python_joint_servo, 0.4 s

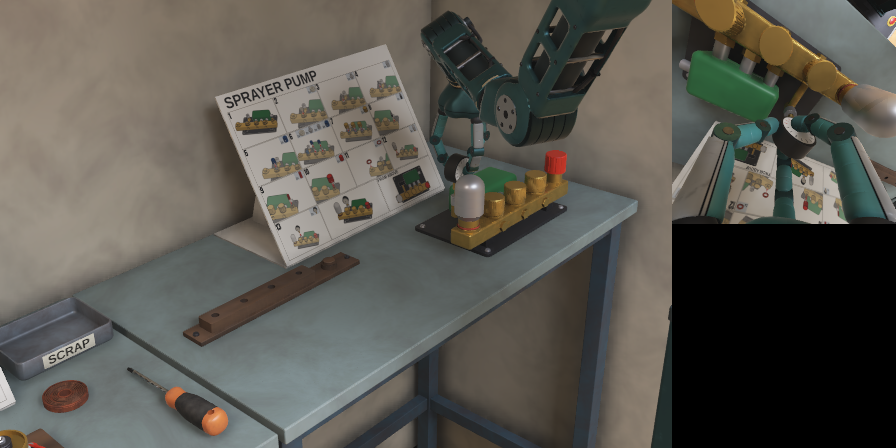R joints 21 25 81 -33 -88 -119, 496 -218 119, 1 5 -100, -6 100 5, 19, tips 0 -16 151, 16 9 152, -16 9 151. Torso joints 811. Base. Camera -438 897 707, 68 -59 -44, -67 -74 -3
arm.servo_j([0.368, 0.442, 1.414, -0.581, -1.543, -2.074])
arm.gripper.move(0.019)
arm.move_thumb(0.000, -0.016, 0.151)
arm.move_index(0.016, 0.009, 0.152)
arm.move_middle(-0.016, 0.009, 0.151)
torso.move(0.811)
base.move(0.000, 0.000, 0.000)

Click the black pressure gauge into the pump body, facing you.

arm.servo_j([0.369, 0.434, 1.380, -0.582, -1.505, -2.051])
arm.gripper.move(0.004)
arm.move_thumb(0.000, 0.002, 0.141)
arm.move_index(-0.010, -0.005, 0.135)
arm.move_middle(0.010, -0.004, 0.134)
